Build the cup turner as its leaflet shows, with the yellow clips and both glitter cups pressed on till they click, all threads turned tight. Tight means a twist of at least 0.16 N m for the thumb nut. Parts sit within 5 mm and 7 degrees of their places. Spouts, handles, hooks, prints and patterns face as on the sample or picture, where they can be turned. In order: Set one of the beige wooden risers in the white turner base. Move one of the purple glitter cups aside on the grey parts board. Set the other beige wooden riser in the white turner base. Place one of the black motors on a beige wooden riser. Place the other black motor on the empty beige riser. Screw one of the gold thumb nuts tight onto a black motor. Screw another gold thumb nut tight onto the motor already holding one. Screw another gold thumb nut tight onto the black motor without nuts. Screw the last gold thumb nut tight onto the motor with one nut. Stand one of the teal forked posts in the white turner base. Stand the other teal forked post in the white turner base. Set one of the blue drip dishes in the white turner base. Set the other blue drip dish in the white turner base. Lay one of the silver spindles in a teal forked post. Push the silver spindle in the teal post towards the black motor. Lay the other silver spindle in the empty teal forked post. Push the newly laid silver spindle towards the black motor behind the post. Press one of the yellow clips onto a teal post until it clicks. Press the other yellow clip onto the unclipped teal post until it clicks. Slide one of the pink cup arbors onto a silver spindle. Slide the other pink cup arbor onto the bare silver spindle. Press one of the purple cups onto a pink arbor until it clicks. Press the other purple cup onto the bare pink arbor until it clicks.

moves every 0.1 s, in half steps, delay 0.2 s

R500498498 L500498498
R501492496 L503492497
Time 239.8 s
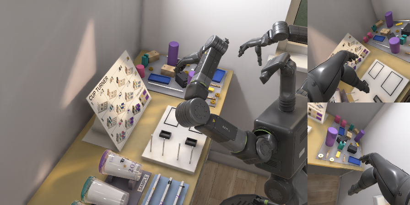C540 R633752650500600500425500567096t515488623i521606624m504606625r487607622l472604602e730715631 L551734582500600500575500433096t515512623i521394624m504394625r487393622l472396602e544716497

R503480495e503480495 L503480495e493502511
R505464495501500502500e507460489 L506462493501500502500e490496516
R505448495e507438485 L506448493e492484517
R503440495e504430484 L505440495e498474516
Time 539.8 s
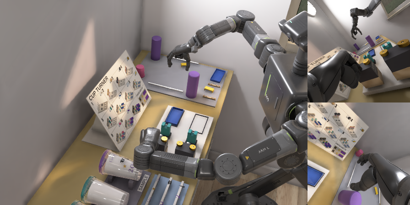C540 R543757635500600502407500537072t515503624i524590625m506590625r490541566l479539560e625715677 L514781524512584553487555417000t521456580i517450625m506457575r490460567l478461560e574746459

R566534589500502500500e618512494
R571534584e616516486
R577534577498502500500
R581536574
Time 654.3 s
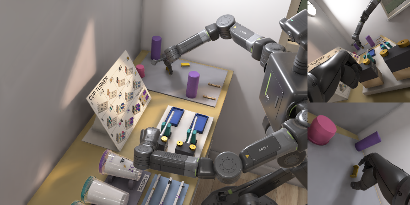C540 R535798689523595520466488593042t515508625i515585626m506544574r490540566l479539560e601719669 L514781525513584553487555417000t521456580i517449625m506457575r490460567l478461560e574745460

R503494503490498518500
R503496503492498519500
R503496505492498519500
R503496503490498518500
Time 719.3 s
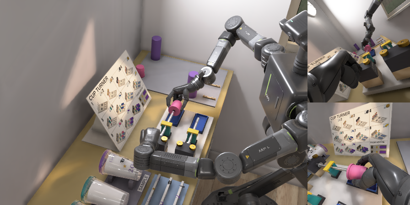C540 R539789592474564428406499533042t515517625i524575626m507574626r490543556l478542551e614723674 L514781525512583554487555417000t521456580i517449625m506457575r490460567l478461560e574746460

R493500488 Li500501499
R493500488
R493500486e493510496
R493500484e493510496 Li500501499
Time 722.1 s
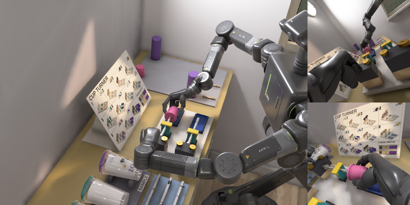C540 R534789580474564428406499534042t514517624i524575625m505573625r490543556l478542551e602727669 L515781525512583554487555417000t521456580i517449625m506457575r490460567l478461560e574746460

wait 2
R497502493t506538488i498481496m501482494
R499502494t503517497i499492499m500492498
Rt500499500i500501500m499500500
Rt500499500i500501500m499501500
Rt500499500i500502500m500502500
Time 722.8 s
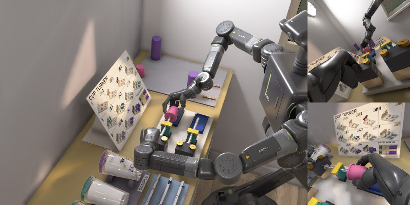C540 R534789580474564428406499534043t514516624i524575626m505574626r490543556l478542551e603727669 L515781525512583554487555417000t521456580i517449625m506457575r490460567l478461560e574746460

Rt500499500i500502500m500502500
Rt500496500i500504500m500504500
Rt501492499i500509499m501509499r500498504l500499501
Rt501491500i500511500m502511500r500499503l501498505
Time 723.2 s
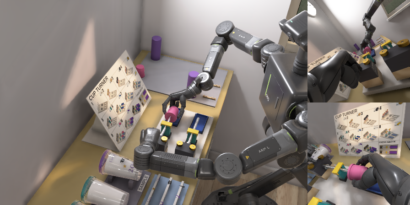C540 R534789579474564428406499533048t514514625i524578626m504577626r490543556l478542551e602727669 L515781524512583554487555418000t521456580i517449625m506457575r490460567l478461560e574746460

Rt501494500i500507500m502508500r500498507l500498504 Li501502499
Ri500502500l501498506
Rr500500504
Rt500501500r500500502l501500504 Li500503499
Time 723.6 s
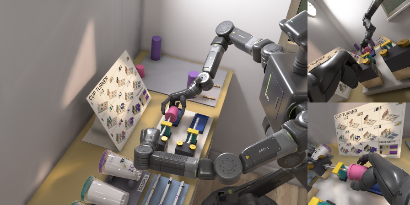C540 R534789579474564428406499533067t515505624i524588626m506587626r490541561l478540555e602727669 L514781525512583554487555418000t521456580i517449625m506457575r490460567l478461560e574746460

Rr500500502l500500502
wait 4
R496502501 Li500503498
hold
hold
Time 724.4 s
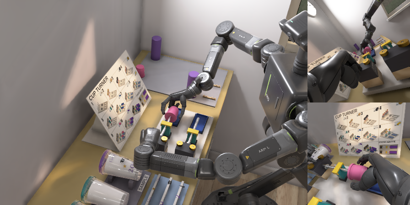C540 R534789579474564428406499534066t515506624i524587625m506587626r490541565l479539559e602727669 L515781525512583554487555418000t521456580i517449625m506457575r490460567l478461560e574746460

Li501504498
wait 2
R504496519
R511492542502500499500
R513486567511498496500
R509486578522496495500
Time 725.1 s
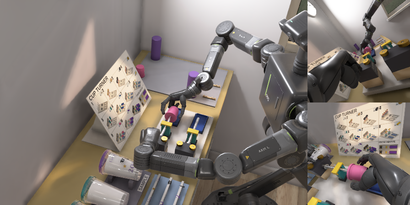C540 R534789580474564428406499533066t515506624i524587625m506587626r490541565l479539559e603727669 L514781525512583554487555418000t521456580i517449625m506457575r490460567l478461560e574746460

R502486579532494493500
R498488571539494491500
R495490565541494491500
R495490565543494491500 Li500503499
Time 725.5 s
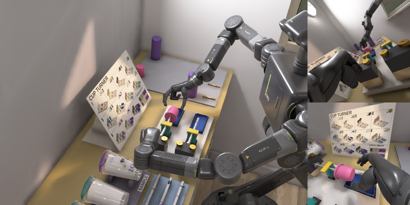C540 R537787595477573436405498532066t515506624i524587625m506587626r490541565l479539559e614721674 L514781525512583554487555418000t521456580i517450625m506457575r490460567l478461560e574746460

R495492565543494491500
R495492565543492489500
R493492566543494489500
R491492566543494491500
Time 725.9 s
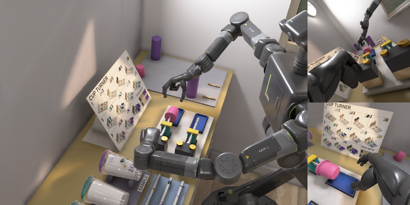C540 R537785608483589457404495527066t515506624i524587625m506587626r490541565l479539559e619717676 L515781525512583554487555418000t521456580i517449625m506457575r490460567l478461560e574746460

R484492570543494491500e496490501
R473494572541494491500e490486500
R460492577543494491500e477484495
R449494581543494491500e465488490
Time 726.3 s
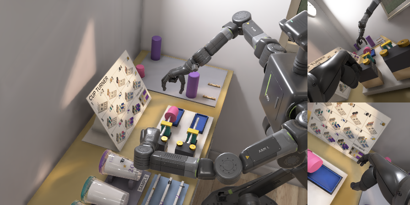C540 R536784622490598483403494522066t515506624i524587625m506587626r490541565l479539559e621716676 L515781525512583554487555418000t521456580i517449625m506457575r490460567l478461560e574746460

R435494586543494491500e456484488
R426494588541494491500e448482484
R423494587541494491500
R422496589541494493500
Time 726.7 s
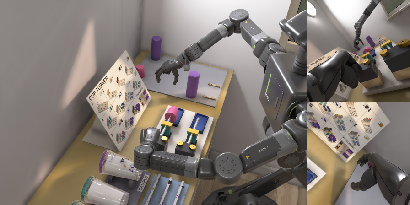C540 R528783639496599510401494516066t515506624i524587625m506587626r490541565l479539559e615713675 L515781525512583554487555418000t521456580i517449625m506457575r490460567l478461560e574746460

R420496590543494493500
R422496591541494493500e441500470
R420496588541494493500e440506468
R422500589541494493500e437506463
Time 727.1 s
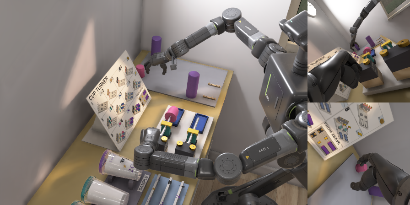C540 R514782657500594535401496511066t515506624i524587625m506587626r490541565l479539559e604710670 L515781525512583554487555418000t521456580i517449625m506457575r490460567l478461560e574746460

R426516581539494492500
R436532573534494494500
R456550547523496497500e454540467
R478554524513498499500e474542480
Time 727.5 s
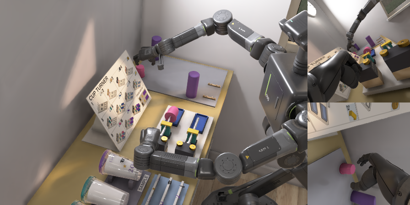C540 R499781675503581558400499507066t515506624i524587625m506588626r490541565l479539559e592711663 L515781525512583554487555418000t521456580i517449625m506457575r490460567l478461560e574746460

R493540504
R498518500 Li500503498
hold
hold
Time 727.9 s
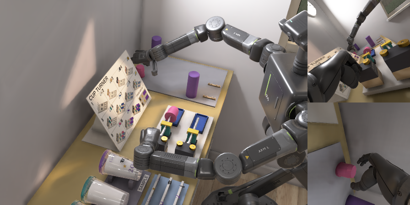C540 R494790682504575567400501505066t515506624i524587625m506588626r490541565l479539559e586718658 L514781525513583554487555418000t521456580i517449625m506457575r490460567l478461560e574746460

hold
R499514498500498500500
R499526498
R499540498
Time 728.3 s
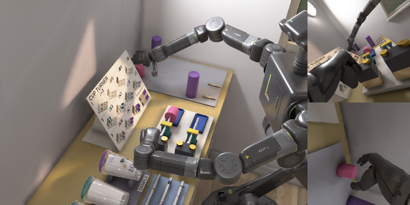C540 R494790682504575567400500505066t515506624i524587625m506588626r490541565l479539559e586718658 L514781525513583554487555418000t521456580i517449625m506457575r490460567l478461560e574746460

R498544500500500502500
R499544498
R499536498
R499522498
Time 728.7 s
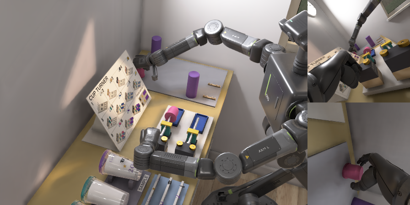C540 R494798682503575566400500504066t515506624i524587625m506588626r490541565l479539559e585721657 L514781525513583554487555418000t521456580i517449625m506457575r490460567l478461560e574746460

hold
hold
Rt500503500i500497500m500497500
Rt500508500i500491500m500492500
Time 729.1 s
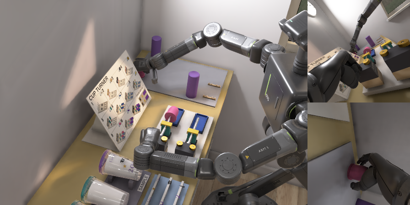C540 R494802682502575566400500504066t515506624i524587625m506588626r490541565l479539559e584724656 L514781525513583554487555418000t521456580i517449625m506457575r490460567l478461560e574746460

Rt500512500i500488500m500488500
Rt500512500i500488500m500488500
Rt500510500i500488500m500487500
Rt500504500i499497500m500497499
Rt502522495i499491498m500492496r500500498l500501498
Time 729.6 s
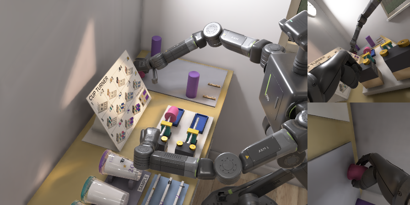C540 R494802682502575566400500504046t515516624i524577625m506577626r490541565l479539559e584724656 L514781525513583554487555418000t521456580i517449625m506457575r490460567l478461560e574746460

Rt504538489i498485496m500486494r500500497l501500497
Rt504542485i498481495m499482493l501501497
Rt504542485i497476494m499478493r500500497l501501497
Rr500500497
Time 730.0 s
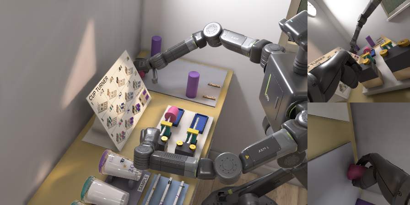C540 R494802682502575566400500504042t515518624i524576625m506575625r490541564l479539558e584724656 L514781525513583554487555418000t521456580i517449625m506457575r490460567l478461560e574746460

Rm500478492l500500498
Rr499500497l500500498
Li500502499
R499488496m500479492r500501497l500501498
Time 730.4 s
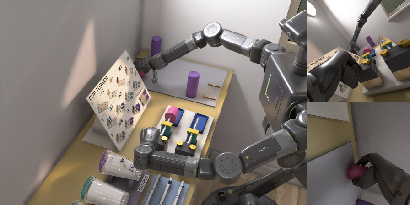C540 R494802682502575566400500504042t515518624i523575625m506574625r491541560l479540554e584724656 L514781525513583554487555418000t521456580i517449625m506457575r490460567l478461560e574746460

R499466494498500500500
R506452481490504498500
R517454461479512495500r499501499l500501498
R525466444469518493500e513468513
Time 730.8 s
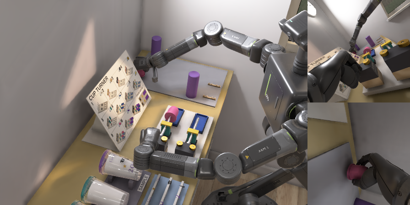C540 R494798681502575566400500504042t515518625i523575625m506574625r490541557l479541552e585723657 L514781525513583554487555418000t521456580i517449625m506457575r490460567l478461560e574746460

R529476437463520491500
R531486437463520491500r500501499
R531488437463520491500
R529490437463520491500
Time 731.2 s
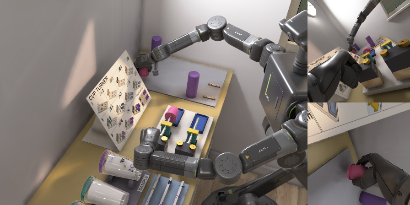C540 R500792671512587548401506514042t515518625i524575625m506574625r490542556l478542551e588717660 L514781525513583554487555418000t521456580i517449625m506457575r490460567l478461560e574746460

R531488437461520491500
R531488435461520491500
R535488436463520491500
R540490435463520491500e518492512
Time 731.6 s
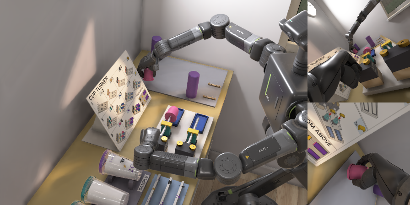C540 R507791658522595523404516525042t515518625i524575625m506574625r490543556l478542550e591716662 L514781525513583554487555418000t521456580i517449625m506457575r490460567l478461560e574746460

R544492434463520491500
R551492432461520491500
R555494429463520491500
R562492428463520493500
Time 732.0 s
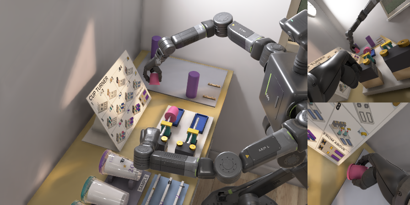C540 R515789645528596496409528532042t515518625i523575625m506574625r490543556l478542550e594714665 L514781525513583554487555418000t521456580i517449625m506457575r490460567l478461560e574745460

R567492425463520493500
R573492422461520491500
R575494423461520491500
R580494422461520491500
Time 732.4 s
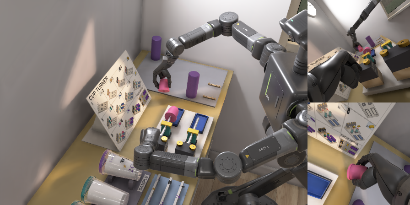C540 R528787630530590469415540535042t515518625i524575625m506574625r490543556l478542550e602715670 L514781525513583554487555418000t521456580i517449625m506457575r490460567l478461560e574745460

R584494419461520491500
R587494417463520491500
R587494417463520491500
R587496417463520491500
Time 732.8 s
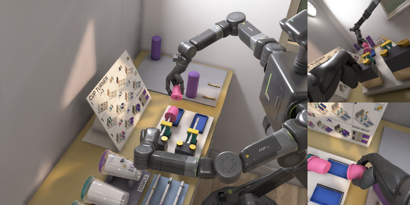C540 R544785614528578444422553534042t515518625i523575625m506574625r490543556l478542550e613717674 L514781525512583554487555418000t521456580i517449625m506457575r490460567l478461560e574745460

R587496415461518491500
R580502418463518491500
R570510418467516492500
R548520427475512494500
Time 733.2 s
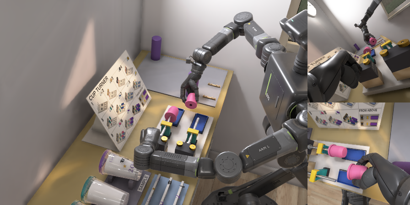C540 R561784597523560424429565529042t515518625i523575625m506574625r490543556l478542550e623717677 L515781525512583554487555418000t521456580i517449625m506457575r490460567l478461560e574745461

R522532441484506496500
R500530463
R494520482 Li500502499
hold
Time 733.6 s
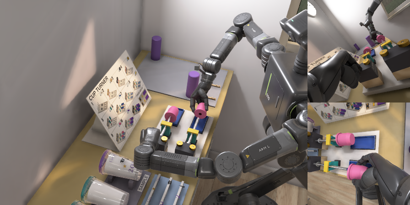C540 R569788584519547414434571524042t515518625i523575625m506574625r490543556l478542550e624719677 L515781525512583554487555418000t521456580i517449625m506457575r490460567l478461560e574745461

hold
hold
R497500497500502500500
R493498494498504500500
R492498492498504501500
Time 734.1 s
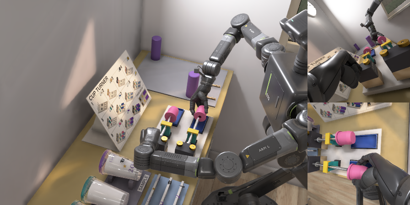C540 R569789583519547414434571524042t515518625i523575625m506574625r490543556l478542550e621720676 L515781525512583554487555418000t521456580i517449625m506457575r490460567l478461560e574745460

R490500491498504501500
R492500490498504501500
R493500488
R493500488
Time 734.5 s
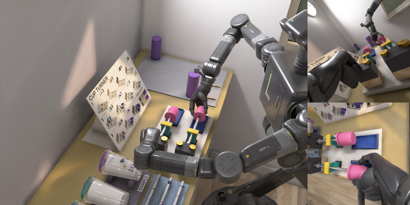C540 R568789582516546413434570525042t515518625i523575625m506574625r490543556l478542550e620720676 L515781525512583554487555418000t521456580i517449625m506457575r490460567l478461560e574745460

R493500488
R493500488
R493500488
R493500488
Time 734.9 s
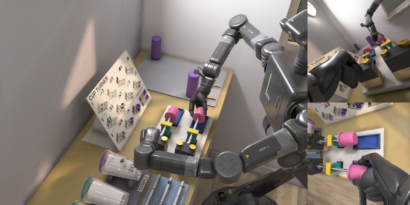C540 R567789580515545412434570525042t515518625i523575625m506574625r490543556l478542550e619721676 L515781525512583554487555418000t521456580i517449625m506457575r490460567l478461560e574745460

R493500486
R491500484 Li500501499
R492500482t507542484i498477494m499479493 L502538499i500501499
R492500482
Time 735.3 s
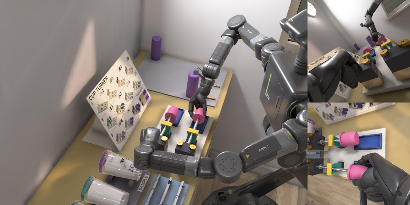C540 R567789579515545412434570525041t513518624i523575625m506574625r490543556l478542550e617722675 L515781525512583554487555417000t521456580i517450625m506457575r490460567l478461560e574745461

R492500480 Li500501499
R492500482 Li500501499
R492500480 Li500501499
R492500482
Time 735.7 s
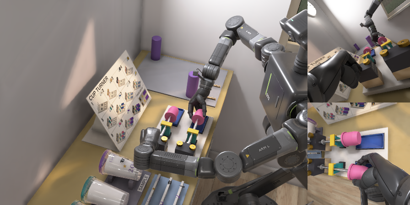C540 R566789576515545412434570525041t514518624i524575625m505574626r490543556l478542550e614723674 L515781525512583554487555417000t521456580i517450625m506457575r490460567l478461560e574745461

R492500480 Li500501499
R492500482 Li500501499
R492500480 Li500501499
R492500482 Li500501499
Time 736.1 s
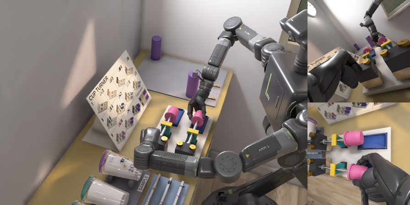C540 R565789574515545412434570525041t514518624i524575625m505574626r490543556l478542550e611723673 L515781525512583554487555418000t521456580i517449625m506457575r490460567l478461560e574745461

R492500480 Li500501499
R492500482 Li500501499
R492500480 Li500501499
R492500482 Li500501499
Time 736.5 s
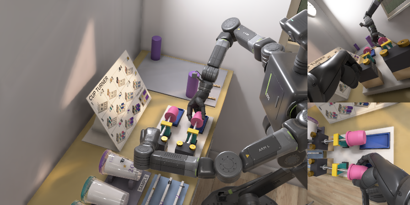C540 R564789571515545412434570525041t514518624i524575625m505574626r490543556l478542550e609724672 L515781525512583554487555418000t521456580i517449625m506457575r490460567l478461560e574745461

R492500482 Li500501499
R492500482
R493500484 Li500501499
R497500497 Li500500499
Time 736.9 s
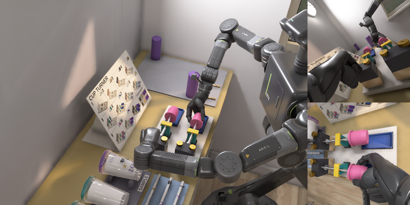C540 R563789569515545412434570525041t514518624i524575625m505574626r490543556l478542550e606725671 L515781525512583554487555418000t521456580i517449625m506457575r490460567l478461560e574745461

hold
hold
Li500501499
hold
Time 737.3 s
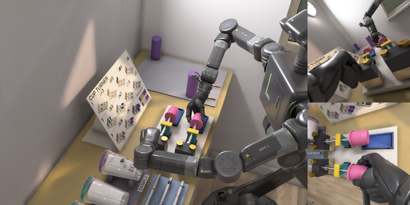C540 R563789569515545412434570525041t514518624i524575625m505574626r490543556l478542550e606725671 L514781525512583554487555418000t521456580i517449625m506457575r490460567l478461560e574745461

hold
Rt506535490i498481496m500483495
R499500496t502514498i499493499m500493499
Rt500499500i500501500m500501500
Rt500499500i500501500 Li500502499
R497500497t500499500i500502500m500502500
Rt500499500i500502500m500502500
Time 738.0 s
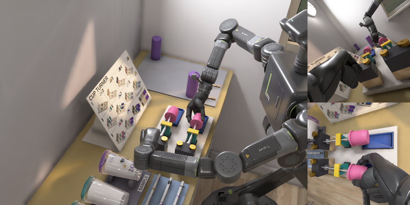C540 R563789569515545412434570525044t514516624i524576626m505575626r490543556l478542550e607725671 L514781525512583554487555418000t521456580i517449625m506457575r490460567l478461560e574745461

Rt500495500i500505500m500505500r500500501l500500501
Rt501491500i500510500m500510500r500500503l500498504
Rt501490500i500510500m501510500r500499503l501497504
Rt501494500i500506500r500498507l500499504
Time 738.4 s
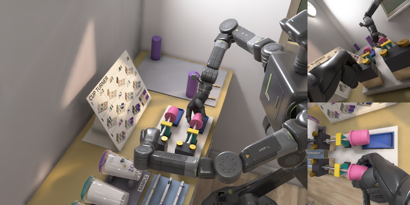C540 R563789569515545412434570525052t514513624i524581626m505579626r490543556l478542551e606725671 L514781525512583554487555418000t521456580i517449625m506457575r490460567l478461560e574745461

Ri500501500r500499504l500500502
Rm500500499r500500504l500500502
Rt500501500r500500502 Li501503499
Rt500501500r500500502l501500502
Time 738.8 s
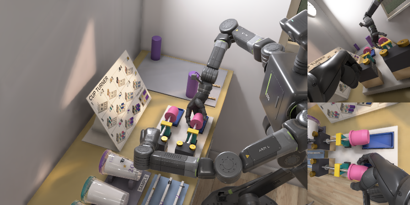C540 R563789569515545412434570525067t515505624i524588626m506588626r490541562l478540555e606725671 L514781525512583554487555418000t521456580i517449625m506457575r490460567l478461560e574745461

Rr500500502
Rr500500502l500500502
Rr500499501l500500502
Rr500499501 Li500503498
R500498508l501500501
R506496526
R510486547502500500500t500496500i500504500m500504500
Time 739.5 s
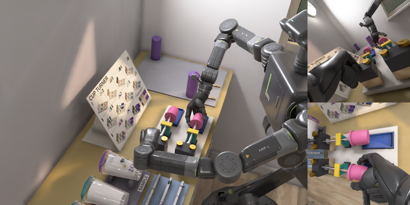C540 R563789569515545412434570525066t515506624i524588626m506587625r490540566l478540559e606725671 L514781525512583554487555418000t521456580i517449625m506457575r490460567l478461560e574745461

R506470565506498499500
R492458572515496499500
R474462568524492501500
R460470565534488502500m500501500 Li500503498
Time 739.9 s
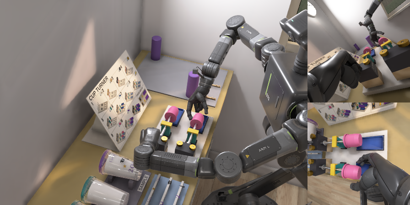C540 R565785579515548413433570527073t515503624i524591626m506590625r490540566l479540559e615722674 L515781525512583554487555418000t521456580i517449625m506457575r490460567l478461560e574745461

R455476561539486501500
R459476560539484501500
R464478557539486501500
R471478555540486503500
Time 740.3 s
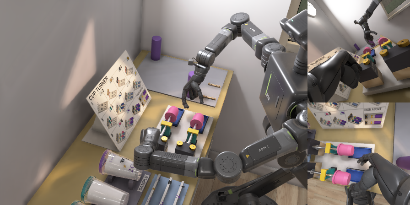C540 R559780592521565427430562536074t515502624i524592626m506591625r490540566l479540559e618718676 L515781525512583554487555418000t521456580i517449625m506457575r490460567l478461560e574745461

R476478552540486503500
R482476553541486501500
R486476552539486501500
R489478549538486503500
